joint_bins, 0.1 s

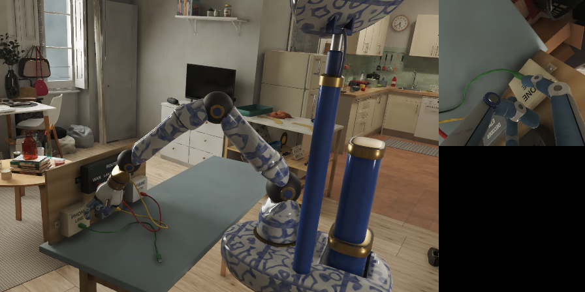R joints -32 37 -7 96 -17 20 35, 624 241 108, 50 6 -87, 86 11 50, 38, tips 0 29 102, 22 13 147, -23 14 147. Torso joints 513. Base. Camera -215 1099 710, 41 -87 -27, -89 -44 8

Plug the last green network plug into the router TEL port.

156 116 156 138 134 129 93 68 128 128 128 128 128 128 128 128 128 128 128 128 128
